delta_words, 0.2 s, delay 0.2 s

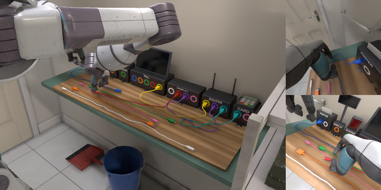R -244 686 1232, -23 96 12, 45 -1 89, 9, tips 24 38 133, 26 79 135, 9 55 93. L -377 620 1417, 13 96 24, 84 2 -54, 13, tips 24 -35 133, 26 -82 135, 9 -54 93. Base. Camera 730, 0 51 86, 100 0 0

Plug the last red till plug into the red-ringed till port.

R left 16 down 31 ccw 3 close 1t500500500i500500501m500500500 L right 0 open 1t500501500i500500500m500500500 B500500500
